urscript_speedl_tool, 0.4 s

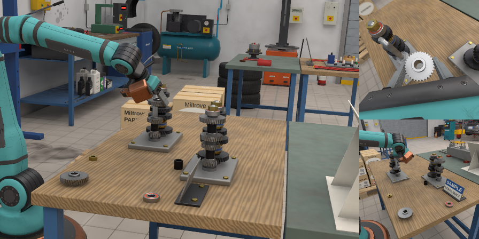R -64 339 1733, 45 71 54, 77 0 -64, 68. Base. Camera 536, 1 23 97, 100 -5 0

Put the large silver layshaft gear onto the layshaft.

speedl(in_tool([0.151, -0.114, 0.001, -0.05, 0.00, 0.06]), a=5)
rq_move(126)
set_base([0.000, 0.000, 0.000])
